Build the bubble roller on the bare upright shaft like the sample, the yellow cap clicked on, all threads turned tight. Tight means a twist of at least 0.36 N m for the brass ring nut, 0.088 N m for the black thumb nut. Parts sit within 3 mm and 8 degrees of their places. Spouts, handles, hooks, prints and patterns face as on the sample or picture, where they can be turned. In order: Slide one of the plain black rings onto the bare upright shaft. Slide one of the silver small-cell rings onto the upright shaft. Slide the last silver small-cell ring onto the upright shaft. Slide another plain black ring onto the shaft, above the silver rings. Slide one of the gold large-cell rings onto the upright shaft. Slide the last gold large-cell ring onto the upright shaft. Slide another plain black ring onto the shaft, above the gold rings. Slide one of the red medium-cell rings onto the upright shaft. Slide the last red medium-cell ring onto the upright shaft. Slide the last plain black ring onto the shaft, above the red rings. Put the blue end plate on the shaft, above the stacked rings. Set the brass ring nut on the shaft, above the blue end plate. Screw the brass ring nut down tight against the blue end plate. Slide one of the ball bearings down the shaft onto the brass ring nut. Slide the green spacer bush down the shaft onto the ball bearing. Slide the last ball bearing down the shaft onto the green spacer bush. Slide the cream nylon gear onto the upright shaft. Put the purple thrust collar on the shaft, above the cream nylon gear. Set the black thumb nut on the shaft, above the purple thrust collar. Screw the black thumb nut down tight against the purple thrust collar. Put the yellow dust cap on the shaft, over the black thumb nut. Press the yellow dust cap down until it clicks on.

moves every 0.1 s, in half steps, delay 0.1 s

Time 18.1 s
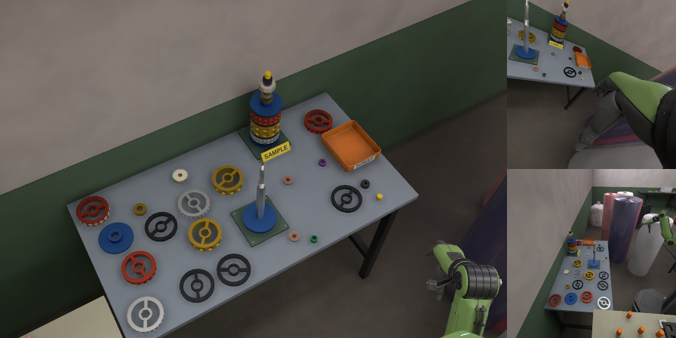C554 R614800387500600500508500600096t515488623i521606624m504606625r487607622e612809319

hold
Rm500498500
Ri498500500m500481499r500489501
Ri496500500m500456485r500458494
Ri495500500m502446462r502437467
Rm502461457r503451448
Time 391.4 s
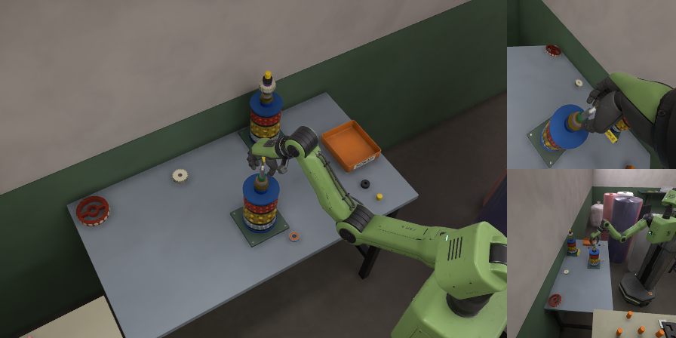C554 R513817482498600501422498563036t515521625i523572626m506572626r490540566e575818434

R504428501500502500500t500497500i500503500m500503500
R522438509503506501500t500495500i500505500m500505500
R544462519505510503500
R564502521507512502500
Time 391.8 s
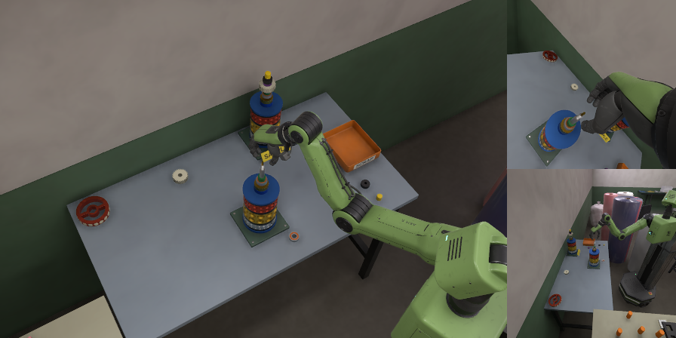C554 R515803483498600501424498565041t515519625i523575626m506575626r490540566e573810438

R575542515506512500500
R567568499505508496500
R556582483503504495500
R546586474
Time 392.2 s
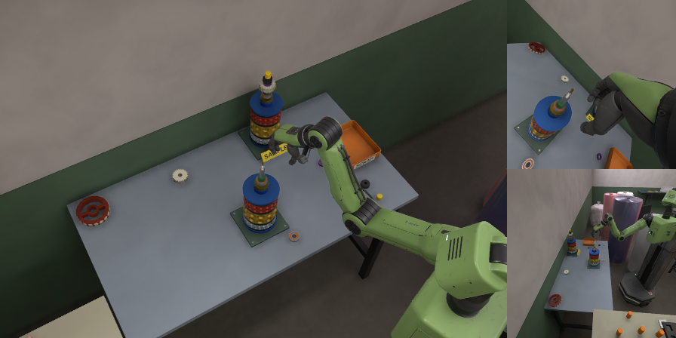C554 R530810485498600506429494570045t515517625i523577626m506577626r490540566e582821439

R540588468499502496500
R535590465
R532590464497500499500
R530590465497500499500
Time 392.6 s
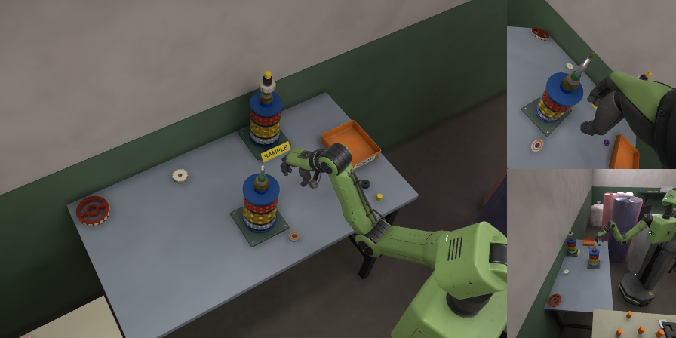C554 R539829478500600506430496571045t515517625i523577626m506577626r490540566e593837431

R530590465497500497500
R528592465497498497500
R526592466497498499500
R526594466497498499500
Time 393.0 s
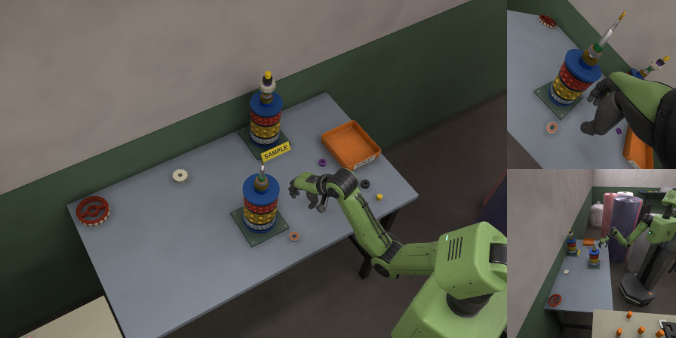C554 R545849471502600504430498571045t515517625i523577626m506577626r490540566e606850419

R525594466497498499500
R519596468497498499500
R511594471496498501500
R500578481498498501500
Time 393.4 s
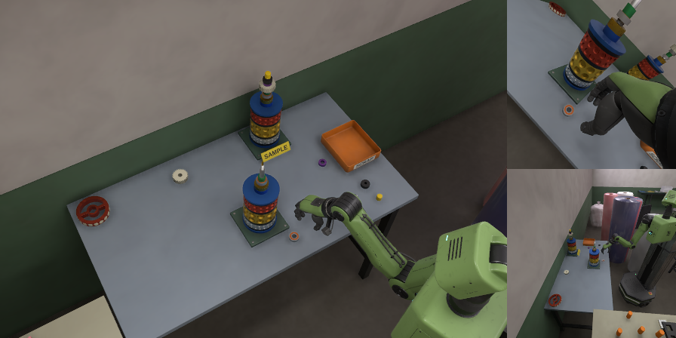C554 R551870463502600502428500570045t515517625i523577626m506577626r490540566e618857406

R492556494498498501500
R491530499
R496510499
hold
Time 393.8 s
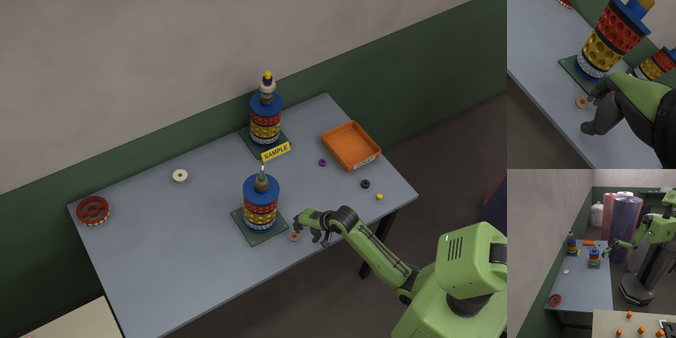C554 R550883461502600501428501569045t515517625i523577626m506577626r490540566e621858401

hold
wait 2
R500498500
hold
hold
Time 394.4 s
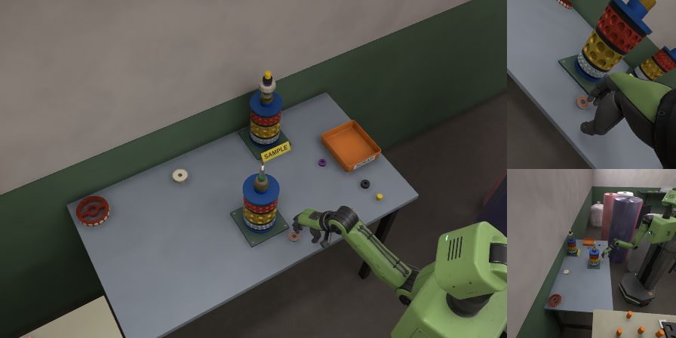C554 R550883461501600501428501569045t515517625i523577626m506577626r490540566e621858401

hold
R480502511500498500500
R463506521501498502500
R459518522499498503500
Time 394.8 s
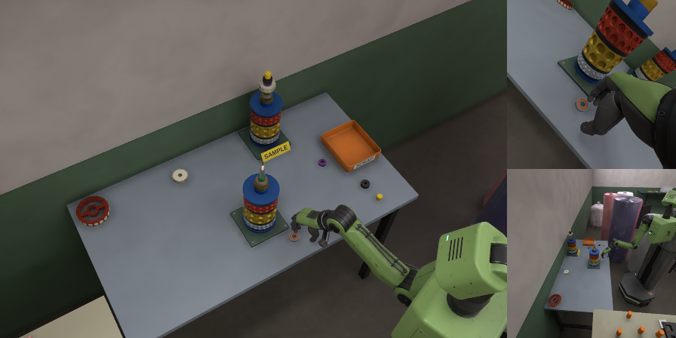C554 R547883463501600501427500568045t515517625i523577626m506577626r490540566e619858402

R468528517
R482532508
R492532503
R498528501
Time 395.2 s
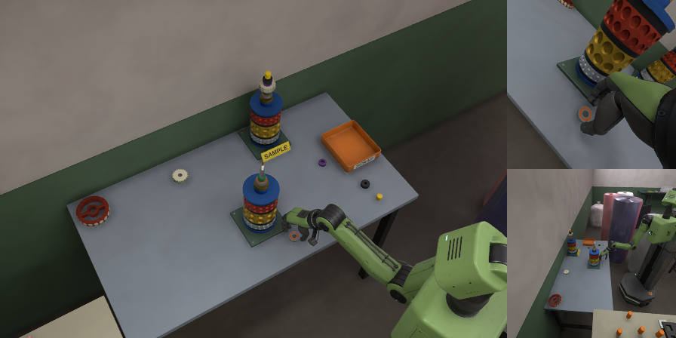C554 R541889466500600500427500568045t515517625i523577626m506577626r490540566e614857404

R500522500
Rm500502500
Rm500504501
R500508500m500505501
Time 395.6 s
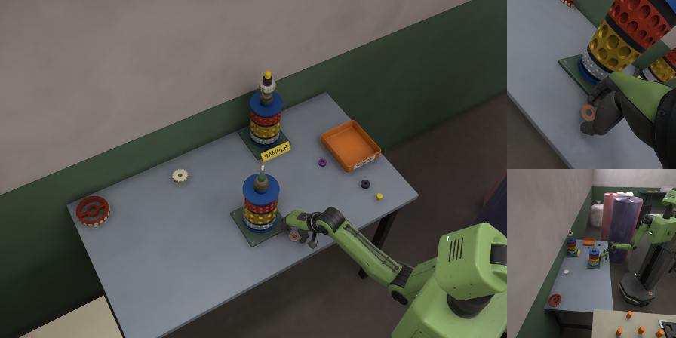C554 R541892466499600501426499568044t515517625i523577626m506574624r490540566e615857404

Rm500506502
Rt500505500i500495500m500500502
Rt500513500i500487500m500491502
Ri500487500m500490501
Rt500507500i500493499m500495500
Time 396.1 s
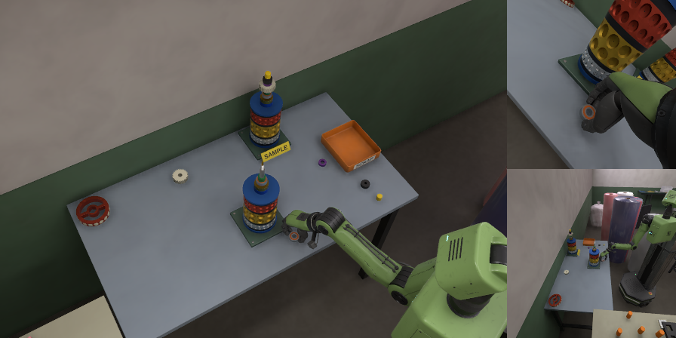C554 R541893466500600501426499568030t515524625i524569626m506568626r490540566e615857404

Rt500504499i500498499m500499499
Rt501509497i499496498m500497498r500500498
Rt502513496i499494498m500495497r500500497
Rt502513497m500494498r500500497
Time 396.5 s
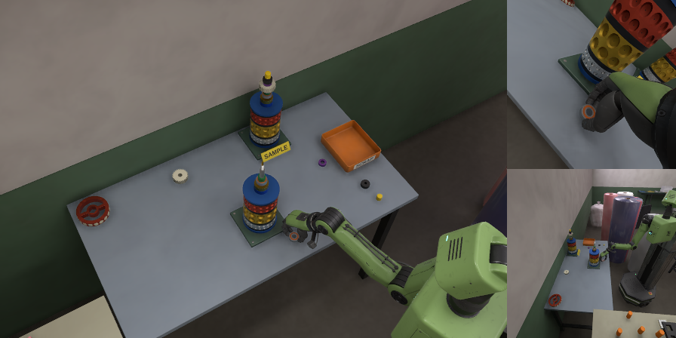C554 R541893466500600500426500568028t515524624i524568625m507567625r490540565e615857404

R502500499r500500497
R502488499i499493499r500500497
R499470498t501512497r500500497
R498444501
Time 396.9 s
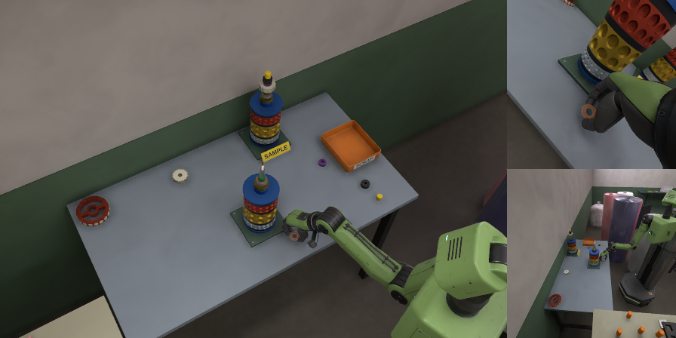C554 R541891466500600500427500568028t515524624i524568626m507567625r490540561e615857404

R500426500500502500500r500501497
R508410504500504500500
R513402508500506500500
R513400515502506499500r500501498
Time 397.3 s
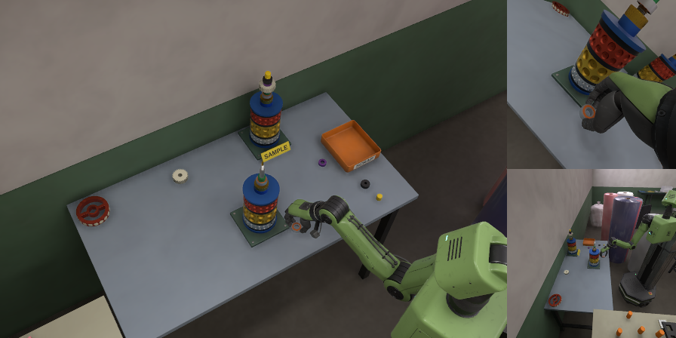C554 R542874466500600500428500569028t515524624i524567626m507567625r490541557e613856407

R512402517502506499500
R504402520501506497500
R498402524501504497500
R488404527502504499500
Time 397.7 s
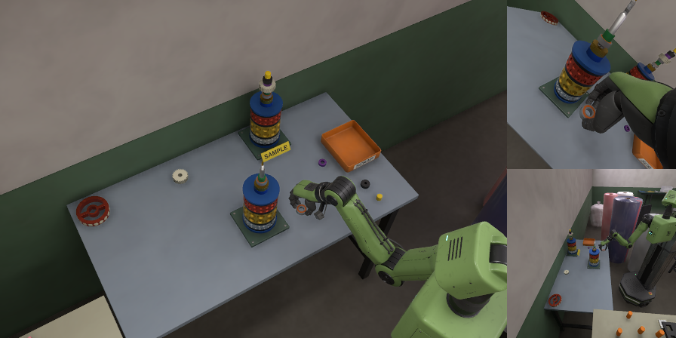C554 R544852470500600502431499572028t515524624i524567626m507567625r490542556e607851416

R480404530
R475406532502500499500
R469408534
R467410534502498499500
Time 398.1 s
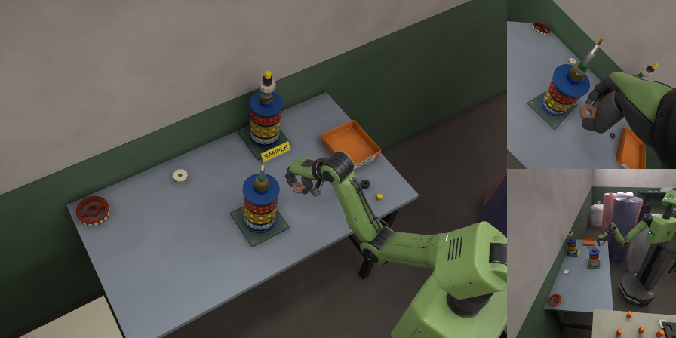C554 R540831477501600503432498573028t515524624i524567626m507567625r490542556e596840428

R465410533503498501500
R461412530503496501500
R454414526501494502500
R441426518498492501500
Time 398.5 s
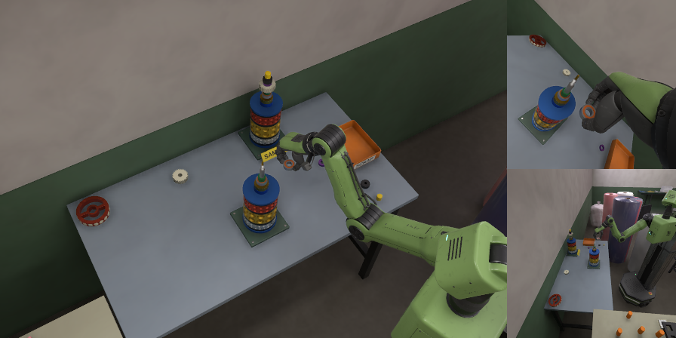C554 R531812484500600504430497571028t515524624i524567626m507567625r490542556e584824438

R429442509498490501500
R437472500498490501500
R451498493498492501500
R472508492
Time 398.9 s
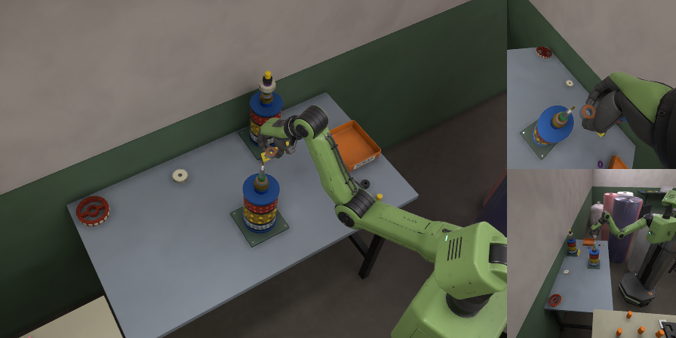C554 R518802486500600501425499566028t515524624i524567626m507567625r490542556e574809440

R486504496501498502500
hold
hold
hold
hold
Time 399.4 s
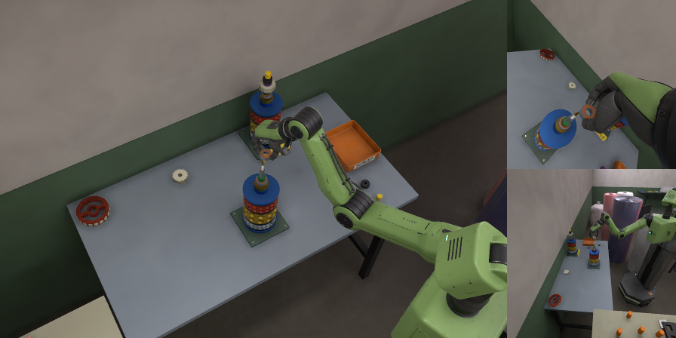C554 R515803485499600501424499565028t515524624i524567626m507567625r490542556e573808439

hold
hold
R501500497
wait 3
R490504491500498500500
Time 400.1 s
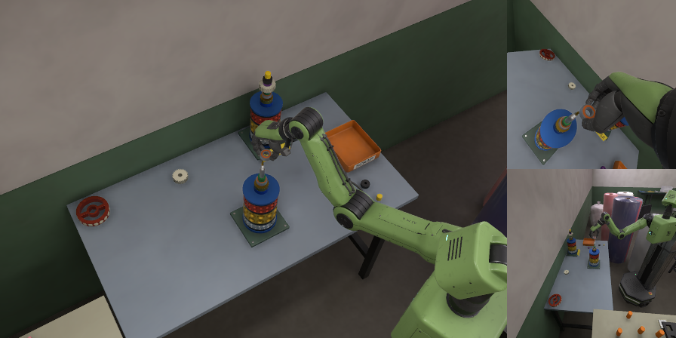C554 R515803485499600501424499565028t515524624i524567626m507567625r490542556e573808439

R484510484498494501500
R487520487
R494530494
R499534498
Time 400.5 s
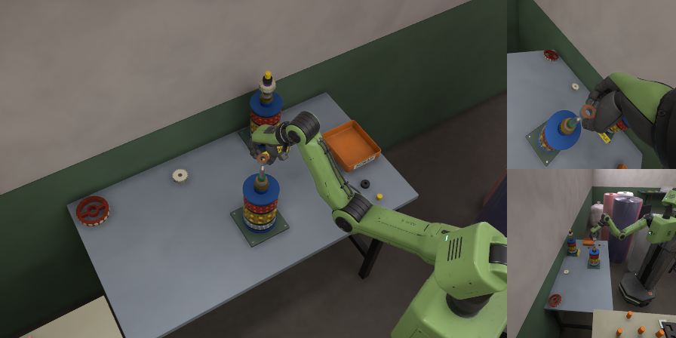C554 R513806482499600501422499563028t515524624i524567626m507567625r490542556e572810437

R502532499499502503500t500512498i499493498r500501500
R499528498
R499524498
R500520500
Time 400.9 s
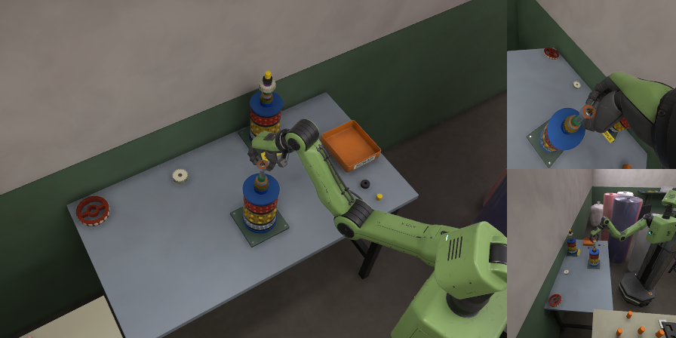C554 R513813482498600500423499564028t515524625i524567626m507567625r490543556e574815435

R501516502500502500500t501510498i499495499m500496499
R500510500t500503500i500498500m500499500
Rt500499500i500501500m500501500
R499500498500500500500t500498500i500502500m500502500
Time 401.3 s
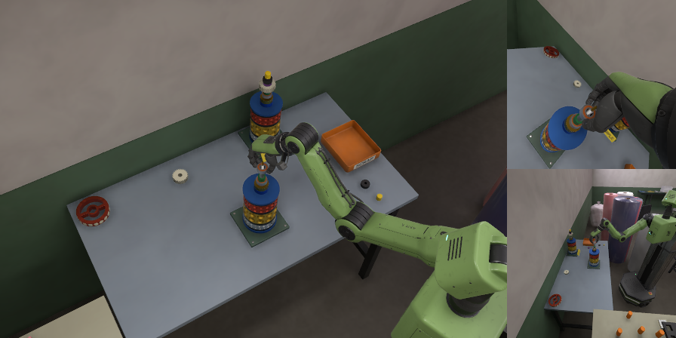C554 R513816482498600500423498564029t514523625i524567626m507567626r490543556e575817434

Rt500497500i500503500m500503500
Rt501497500i500504500m500503500
Rt501498500
Rt501500500m500502500r500499503
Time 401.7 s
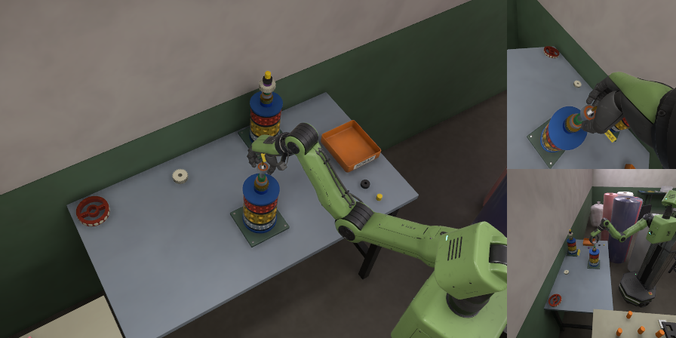C554 R513816482498600500423499564036t514520625i524571626m507571626r490543556e575817434

R500498500r500497506
R500488500501498497500t500501500r500497507
R501478497501496496500t500506500i500494500m500495500r500499507
R501482497501496496500t500513500i500488500m500488500
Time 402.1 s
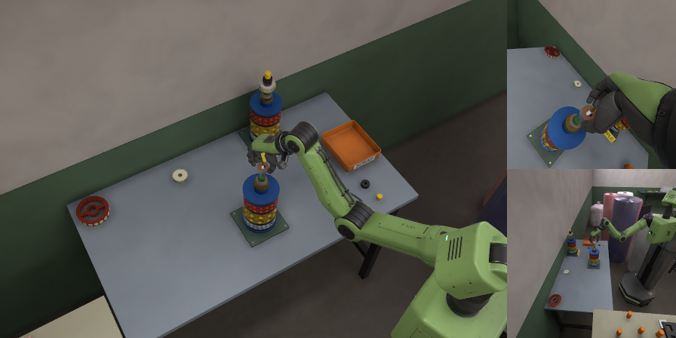C554 R513814482499600500423499563036t515521625i524572626m507572626r490540562e575816435

Rt500506499i499496499m499497499
R500500500500500500500t500503499i500496499m500497499r500500501
Rt500501500i500498500m500498500
Rt500505499i500495499m500495499r500500499
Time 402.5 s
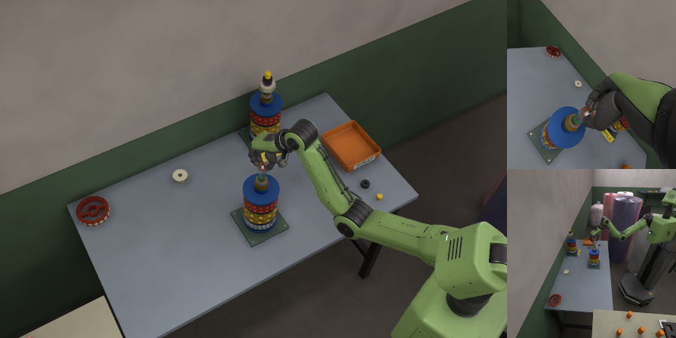C554 R513813482500600500422500562020t515529624i524564625m506565625r490540566e574814435

Rt500501500i500498500m500498500r500500501
Rt500501500i500499500r500500501
Rt500504499i500498500m500498500r500500499
Rt500499500i499500500m499500500r500500499
Rt500504499i500498499m500498499r500500499
Rt500500501i500500501m500499501r500500501
